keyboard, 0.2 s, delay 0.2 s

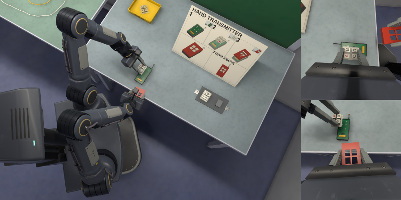R -65 1278 313, 26 78 57, 91 1 -42, 56. L -50 1282 465, 49 81 -32, -55 0 -84, 41. Base. Camera 1348, 0 98 21, 100 0 0

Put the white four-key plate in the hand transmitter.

R> x10 L> f1 x39
